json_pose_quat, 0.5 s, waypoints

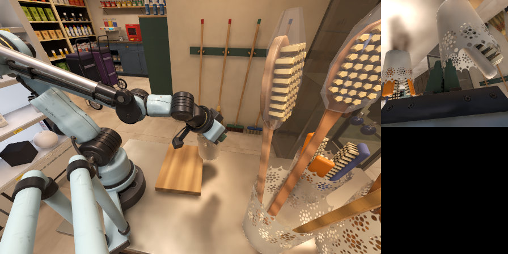R 325 -117 182, 68 8 -73, -4 100 7, 8. Camera 48 -367 482, 44 68 -59, 84 -55 0
{"arm": {"position": [0.325, -0.117, 0.182], "rotation": [0.364, -0.006, 0.930, 0.038], "gripper": 0.008}}

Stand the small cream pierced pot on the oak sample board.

{"arm": {"position": [0.264, -0.081, 0.176], "rotation": [0.353, -0.172, 0.914, 0.103], "gripper": 0.000}}
